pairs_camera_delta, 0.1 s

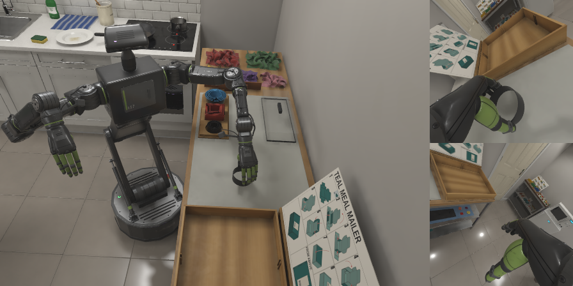R -501 62 1108, -4 72 69, 53 60 -60, 96, tips 15 -12 123, 21 106 124, 4 106 125, -13 107 122, -28 104 102. L 123 137 1389, -4 73 68, -19 -67 72, 85, tips 16 2 125, 21 -99 126, 4 -97 125, -13 -94 121, -28 -96 107. Base. Camera 1140, 5 -72 -69

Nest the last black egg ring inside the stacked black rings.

R: position x=+0 y=+0 z=+0 rotation rx=+0.0 ry=+0.0 rz=+0.1 | L: position x=-17 y=-45 z=+32 rotation rx=+0.0 ry=+5.0 rz=+5.3 grip=-14 thumb thumb_x=+0 thumb_y=-11 thumb_z=+1 index index_x=+0 index_y=+4 index_z=+1 middle middle_x=+0 middle_y=+8 middle_z=+0 ring ring_x=+0 ring_y=+0 ring_z=+0 little little_x=+0 little_y=+0 little_z=+0 | base forward=+0 left=+0 turn_left=+0.0
